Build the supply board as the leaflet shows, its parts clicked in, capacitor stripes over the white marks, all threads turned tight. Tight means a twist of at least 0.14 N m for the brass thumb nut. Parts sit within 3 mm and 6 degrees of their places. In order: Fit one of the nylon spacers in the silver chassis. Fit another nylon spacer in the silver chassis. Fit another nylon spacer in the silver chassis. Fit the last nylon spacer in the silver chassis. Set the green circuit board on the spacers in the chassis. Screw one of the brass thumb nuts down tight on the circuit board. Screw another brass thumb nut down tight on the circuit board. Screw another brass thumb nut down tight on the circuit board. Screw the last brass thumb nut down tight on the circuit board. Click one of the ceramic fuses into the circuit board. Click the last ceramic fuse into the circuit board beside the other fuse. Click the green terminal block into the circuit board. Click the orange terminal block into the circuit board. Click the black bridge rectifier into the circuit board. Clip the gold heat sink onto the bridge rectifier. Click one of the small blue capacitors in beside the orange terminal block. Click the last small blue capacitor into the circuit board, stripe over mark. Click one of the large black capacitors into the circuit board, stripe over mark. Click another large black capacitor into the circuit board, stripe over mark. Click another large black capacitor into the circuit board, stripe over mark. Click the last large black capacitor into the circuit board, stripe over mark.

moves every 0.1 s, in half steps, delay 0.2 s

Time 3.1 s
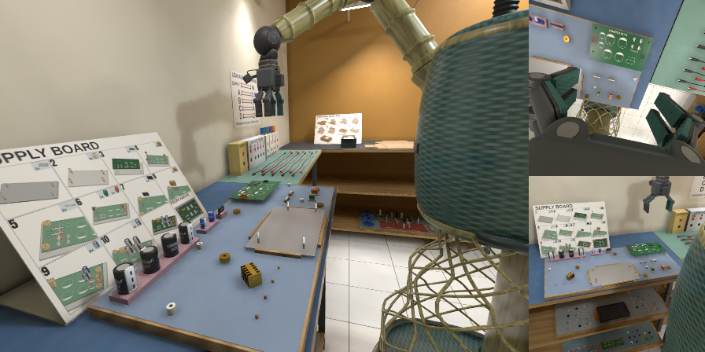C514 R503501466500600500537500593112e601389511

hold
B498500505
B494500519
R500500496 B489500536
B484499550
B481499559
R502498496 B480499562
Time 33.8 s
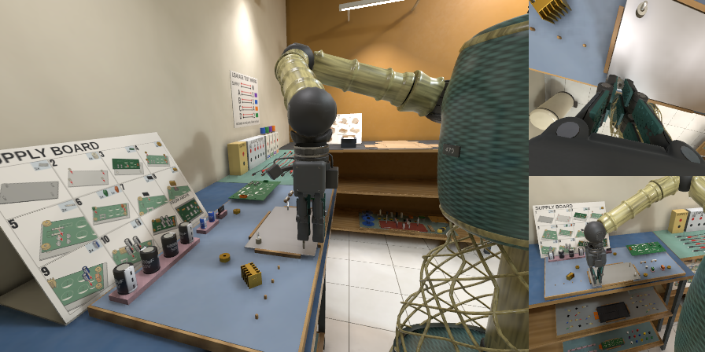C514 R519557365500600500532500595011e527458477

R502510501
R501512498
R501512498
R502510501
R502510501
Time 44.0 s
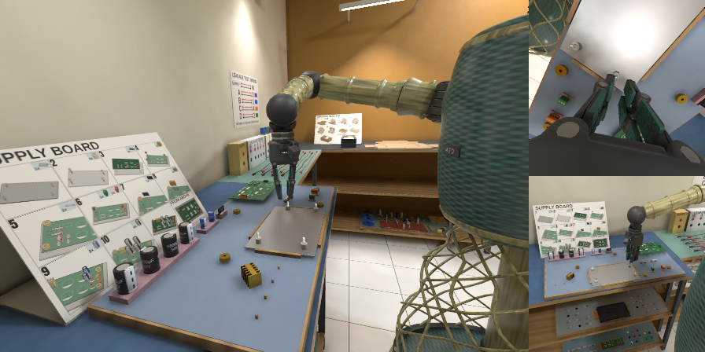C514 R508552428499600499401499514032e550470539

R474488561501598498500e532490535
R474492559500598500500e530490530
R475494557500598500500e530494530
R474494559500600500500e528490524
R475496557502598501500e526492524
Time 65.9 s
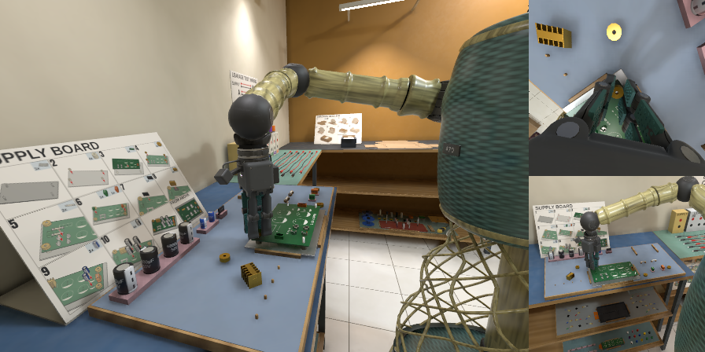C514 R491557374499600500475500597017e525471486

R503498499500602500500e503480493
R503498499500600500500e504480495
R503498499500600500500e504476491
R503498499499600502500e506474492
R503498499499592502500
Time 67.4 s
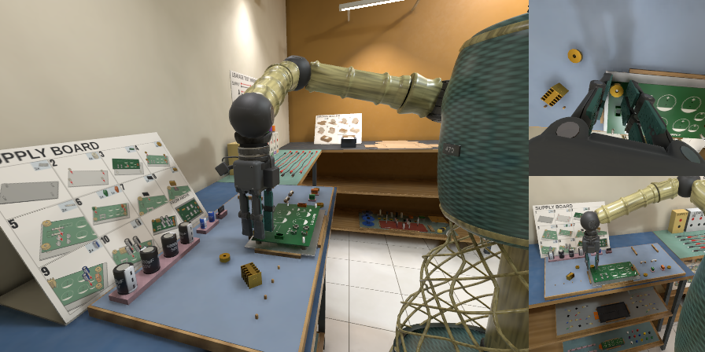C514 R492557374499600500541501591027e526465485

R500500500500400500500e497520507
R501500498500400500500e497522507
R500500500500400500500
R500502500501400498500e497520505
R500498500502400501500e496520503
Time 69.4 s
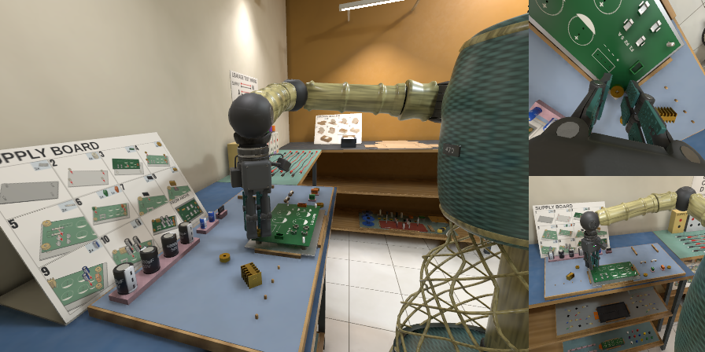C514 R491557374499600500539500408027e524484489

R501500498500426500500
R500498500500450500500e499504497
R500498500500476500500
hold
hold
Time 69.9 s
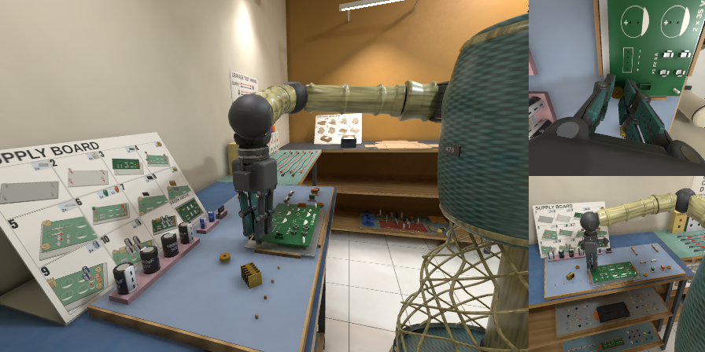C514 R491557374500600500584500445018e524486490

hold
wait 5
R500496500500534500500
R500496500500568500500e501492503
R500496500500588500500e500498500
R498496499499598502500
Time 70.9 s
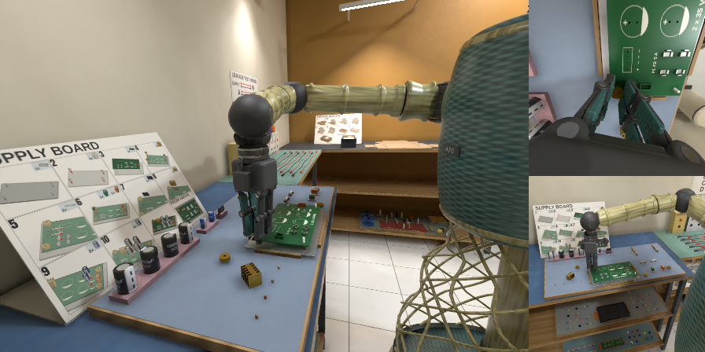C514 R491557374500600500572500431018e524485489

R500496500499602502500e501488498
R499496502499600502500e501494503
R500496500500602500500
R500496500500602500500e502484496
R500496500499602502500e502490501
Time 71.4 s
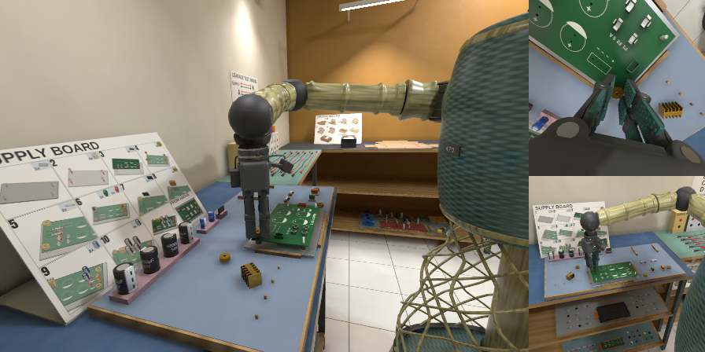C514 R491557374500600500487500401018e524482489

R499496502500604500500e501490498
R499496502500604500500e502482496
R502496501502602501500e502484496
R502496501502600501500
R502496501500602500500e502482496
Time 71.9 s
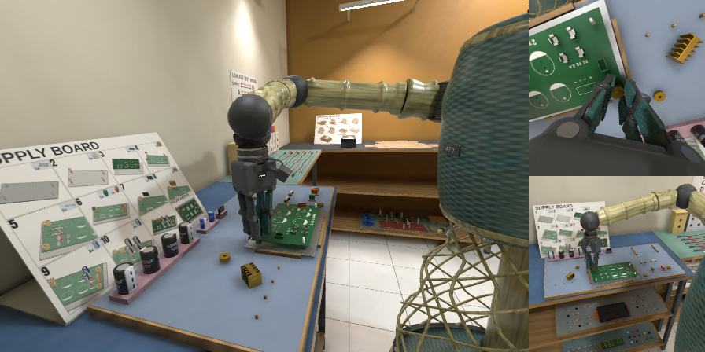C514 R491557374500600499415499448018e524480489

R502496501500604500500e503484499
R502496501500602500500e503484499
R504496502500602500500e502484496
R504496502500602500500e503480495
R504496500500602500500e503480495
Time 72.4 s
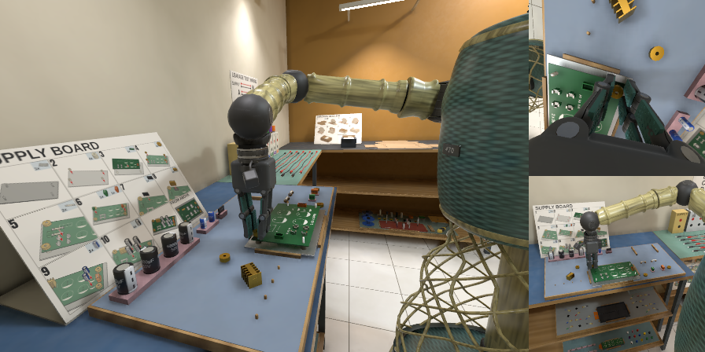C514 R491557374499600500409500541018e525476488

R504496500500602500500e503480495
R504496500500602500500e503478493
R504496500500602500500e503478493
R504496500500602500500e503478493
R503496499500602500500
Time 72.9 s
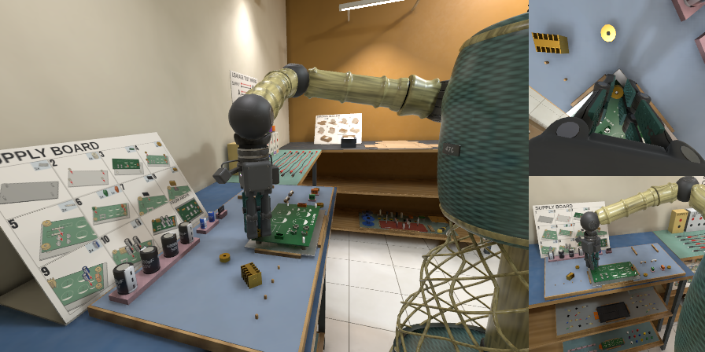C514 R491557374499600500493500600018e525470486

R503496499498604499500e504476491
R503496499498602499500e503482493
R503496499500602500500e506474492
R503496499500594500500e505474489
R501496498500580500510
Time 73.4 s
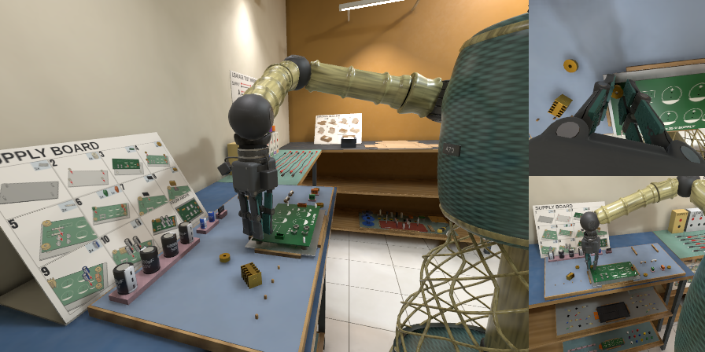C514 R491557374499600500573500568018e526465484

R501496498500530500509e502492496
R501496498500470500500
R501494498500428500500e498516510
R503494499500406500500e495528515
R502498501500398500500
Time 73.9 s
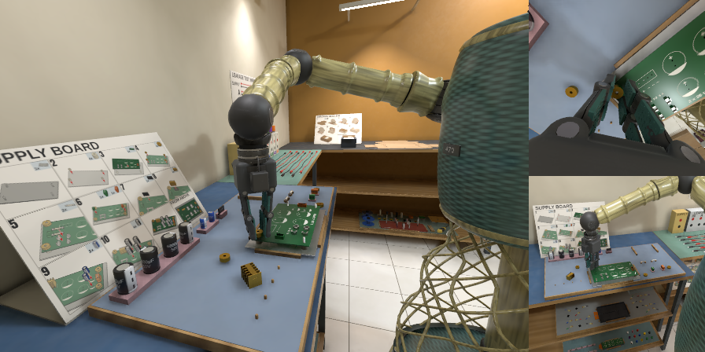C514 R492557374500600500595500532018e527461482

R499502502500400500500e496524509
R500502500500400500500e494530508
R500500500500398500500e496524509
R499500502502400501500e496522505
R500500500502400501500
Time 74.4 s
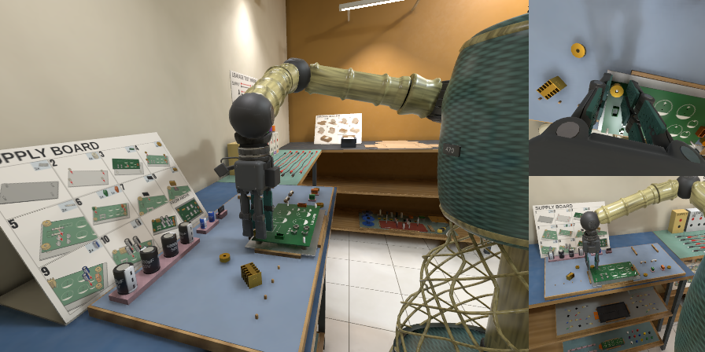C514 R492557374499600500521501598027e526469486

R500500500501400498500e497518505
R500500500501400498500e497524507
R500500500500398500500e497520505
R500500500500400500500e498514504
R500500500502400501500e498514504
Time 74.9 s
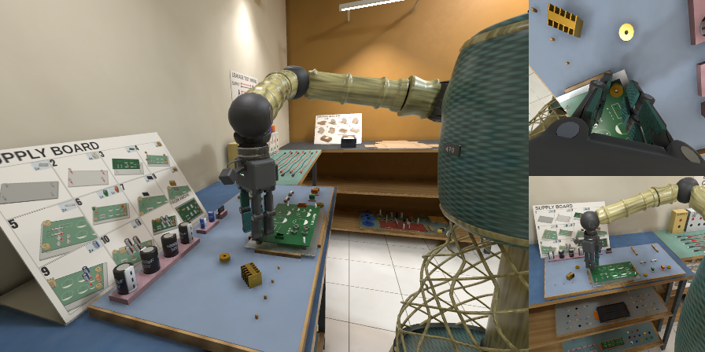C514 R492557374500600500438500579027e525474487

R500500500502400501500e498514504
R500500500500400500500e498516504
R500500500500398500500e498516504
R500498500500400500500e498514504
R500498500500400500500e498516504
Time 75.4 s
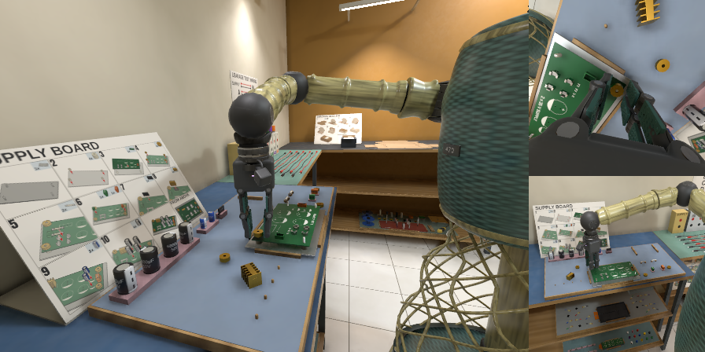C514 R491557374499600500401499485027e524479488

R500500500500398500500
R500502500502400501500e498512499
R501500498502400501500
R501500498501400498500e498512499
R498498499501400498500e499514502
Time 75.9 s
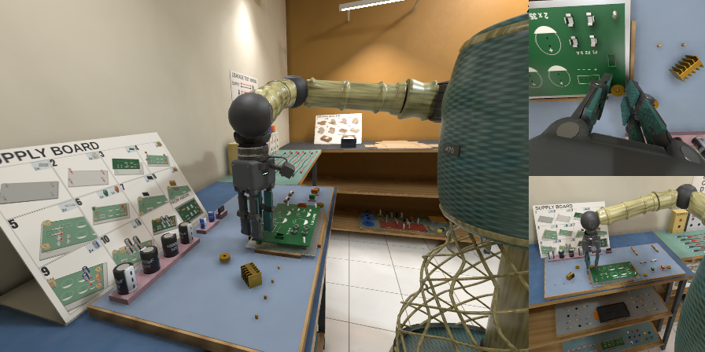C514 R491557374499600500456500410027e524482489

R500500500500400500500e499512502
R500502500500400500500e499510502
R500502500500400500500e498512499
R500502500500408500486e499512502
R500500500500428500500
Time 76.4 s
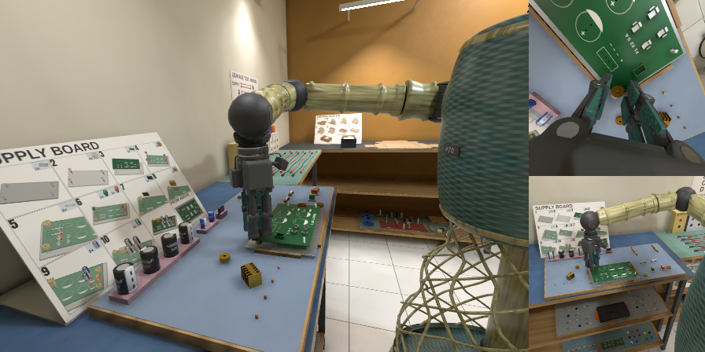C514 R491557374499600500549500413027e524485489

R503498499500454500500e499504497
R500498500500478500500
hold
hold
hold
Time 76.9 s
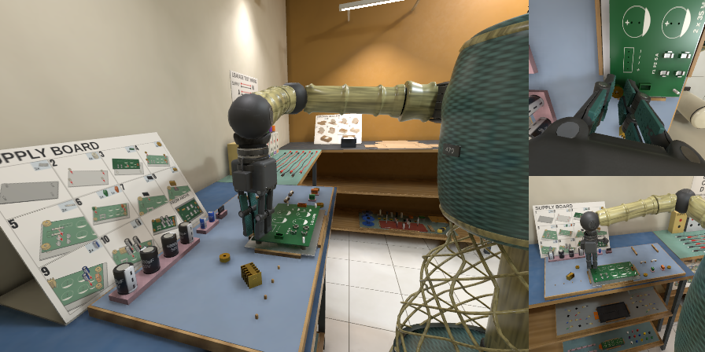C514 R491557374500600500584500446017e524486490

hold
R500498500500534500500
R500498500500570500500e500494500
R500498500500588500500e500498500
R500498500500596500500e500492496
R500498500500602500500e501490498
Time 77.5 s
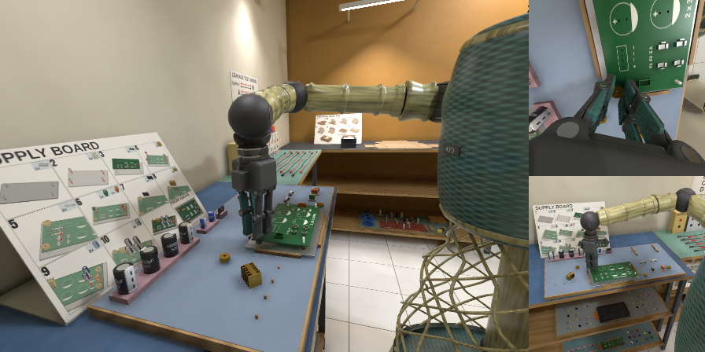C514 R491557374500600500567500426017e524485490

R500498500500604500500e501488498
R500498500500602500500e501488498
R500498500502602501500e501488498
R500498500502602501500
R500498500499602502500e502488501
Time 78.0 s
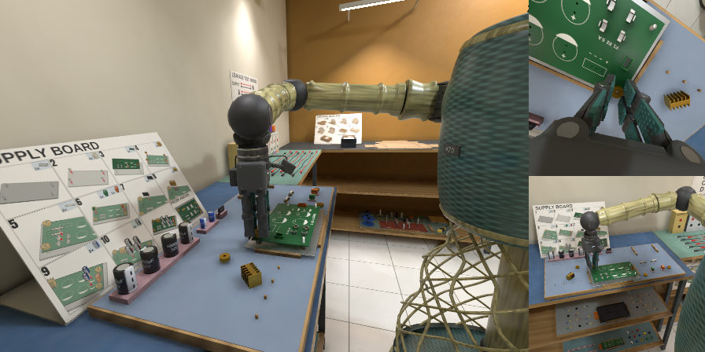C514 R491557374500600500468500405017e524483489

R500498500499602502500
R501498503500602500500e502484496
R502498501500604500500e501490498
R502498501500604500500
R502498501500602500500e502484496
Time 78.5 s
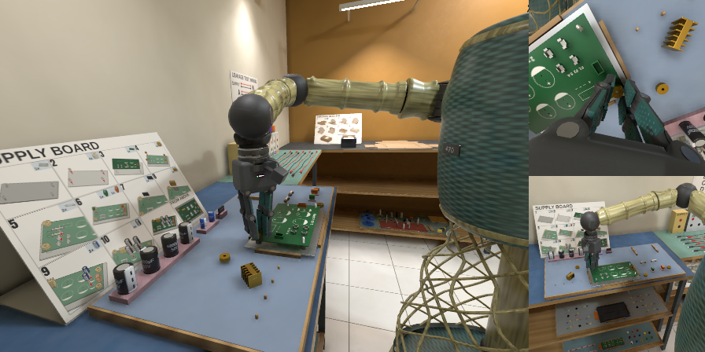C514 R491557374499600500403499474017e524479488

R502498501500600500500e502488496
R502498501500600500500e502486496
R502498501500604500500e502484496
R502500501500604500500
R503500499500602500500e503482495
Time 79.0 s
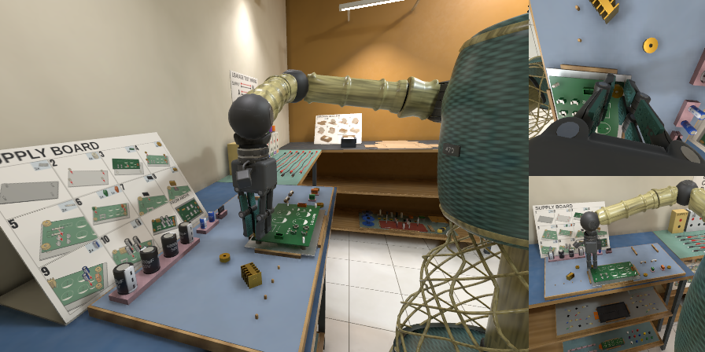C514 R491557374499600500425500566017e525475487

R503500499500600500500
R503500499500602500500e503480493
R503500499500602500500e503484495
R503500499500602500500e503484495
R503500499500602500500
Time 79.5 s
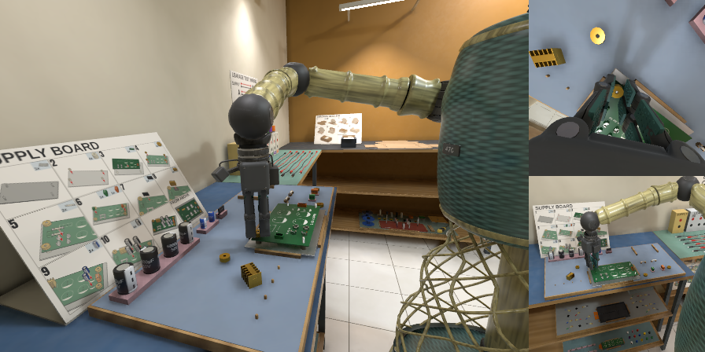C514 R491557374499600500513500599017e526469486

R503500499500602500500e504476491
R503500499500602500500
R503500499498594499500e504478491
R503500499500580500510e503484493
R503498499500530500500
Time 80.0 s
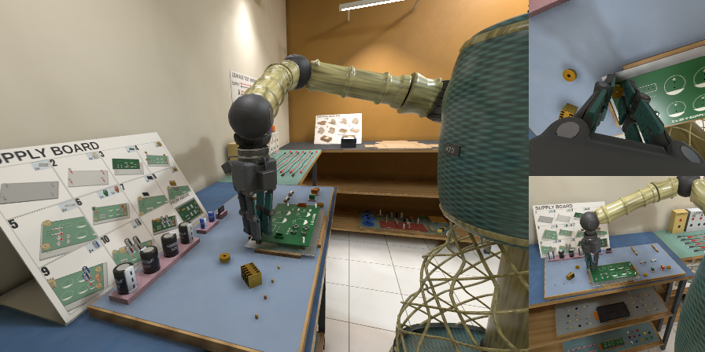C514 R491557374499600500589501545017e527462483

R503498499500470500500e498508504
R500498500500428500500e496520509
R500500500500408500500e495526511
R500498500500402500500e496522509
R502500501500400500500e496524509
